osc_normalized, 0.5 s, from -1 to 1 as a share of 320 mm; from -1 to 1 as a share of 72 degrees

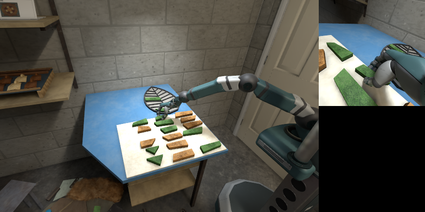R 562 600 28, -13 39 -91, 94 33 0, 26, tips 15 25 124, 21 67 126, 4 65 125. Base. Camera -298 913 711, 79 -28 -54, -32 -95 2

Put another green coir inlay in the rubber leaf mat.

[-0.056, -0.011, 0.101, 0.002, -0.007, 0.014, 0.76, 0.000, 0.000, 0.000, 0.000, 0.000, 0.000, 0.000, 0.000, 0.000, 0.000, 0.000, 0.000]
